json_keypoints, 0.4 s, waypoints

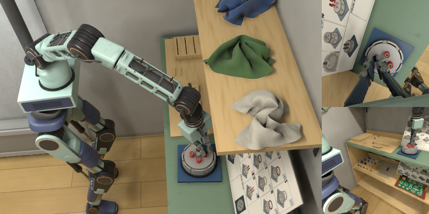R 579 -380 960, 17 -1 -98, -81 -57 -14, 8. Base. Camera 477 -1106 2109, -2 63 -77, 99 -8 -9
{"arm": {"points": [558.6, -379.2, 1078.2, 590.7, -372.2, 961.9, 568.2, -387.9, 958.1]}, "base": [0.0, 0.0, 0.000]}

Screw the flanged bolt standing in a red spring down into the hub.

{"arm": {"points": [559.7, -379.5, 1077.8, 589.3, -382.3, 961.1, 570.2, -377.1, 957.9]}, "base": [-0.2, 0.1, 0.000]}
